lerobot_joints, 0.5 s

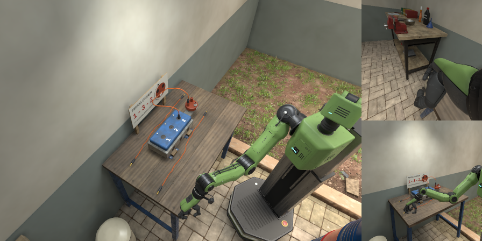R joints 44 -11 70 -76 26, 700 -16 174, 1 40 -92, 97 -22 -8, 17, tips 17 24 107, 17 69 108, 6 44 74, -10 40 66. Torso joints 744. Base. Camera 907 262 1389, -28 -55 -78, -90 44 1
{"j1.pos": 44.1, "j2.pos": -10.8, "j3.pos": 69.6, "j4.pos": -76.4, "j5.pos": 26.2, "grip.pos": 18, "thumb_x.pos": 17.1, "thumb_y.pos": 24.3, "thumb_z.pos": 106.6, "index_x.pos": 17.0, "index_y.pos": 69.3, "index_z.pos": 108.0, "middle_x.pos": 6.1, "middle_y.pos": 43.6, "middle_z.pos": 74.0, "ring_x.pos": -9.9, "ring_y.pos": 40.2, "ring_z.pos": 65.7, "t1.pos": 744.2, "forward.pos": 0.0, "left.pos": 0.0, "turn_left.pos": 0.0}

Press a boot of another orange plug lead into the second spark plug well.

{"j1.pos": 44.7, "j2.pos": -10.7, "j3.pos": 67.7, "j4.pos": -75.4, "j5.pos": 26.5, "grip.pos": 18, "thumb_x.pos": 17.0, "thumb_y.pos": 24.4, "thumb_z.pos": 107.1, "index_x.pos": 17.0, "index_y.pos": 69.1, "index_z.pos": 108.0, "middle_x.pos": 6.5, "middle_y.pos": 43.6, "middle_z.pos": 74.0, "ring_x.pos": -9.9, "ring_y.pos": 40.1, "ring_z.pos": 65.3, "t1.pos": 744.2, "forward.pos": -75.7, "left.pos": 6.2, "turn_left.pos": -9.7}
